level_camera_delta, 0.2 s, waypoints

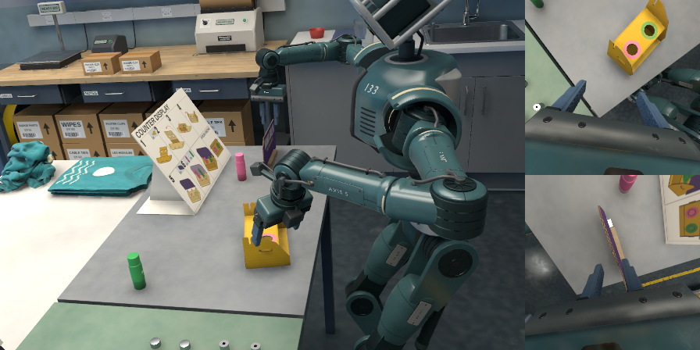R -33 625 1676, -4 100 -2, -95 -3 31, 33. L -29 619 974, -23 89 39, 86 -1 52, 90. Base. Camera 781, -4 44 90, 100 9 0

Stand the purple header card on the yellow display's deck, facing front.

R493516508503488500496 L500500500 B500500500
